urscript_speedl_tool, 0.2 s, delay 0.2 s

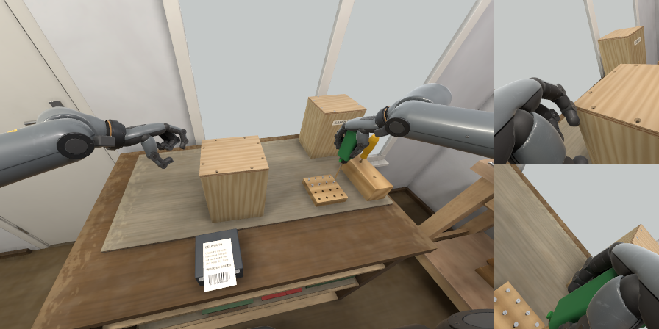R 324 363 464, 6 100 4, -42 -1 91, 35, tips 17 22 123, 26 73 125, 6 74 124, -15 73 121. L -192 321 383, 46 89 4, -41 25 -88, 20, tips 17 -21 108, 26 -72 109, 6 -44 75, -13 -40 67. Base. Head -8 43. Camera 574, 0 68 73, 100 0 0

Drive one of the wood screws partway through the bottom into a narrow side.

speedl(in_tool([0.000, -0.005, 0.031, 0.00, 0.00, 0.00]), a=5) # right
rq_move(200) # right
set_thumb([0.000, 0.000, 0.000]) # right
set_index([0.000, 0.000, 0.000]) # right
set_middle([0.000, 0.000, 0.000]) # right
set_ring([0.000, 0.000, 0.000]) # right
speedl(in_tool([0.000, 0.000, 0.000, 0.00, 0.00, 0.00]), a=5) # left
rq_move(201) # left
set_thumb([0.000, 0.000, 0.000]) # left
set_index([0.000, 0.000, 0.000]) # left
set_middle([0.000, 0.000, 0.000]) # left
set_ring([0.000, 0.000, 0.000]) # left
set_base([0.000, 0.000, 0.00])
set_head([0.00, 0.00])
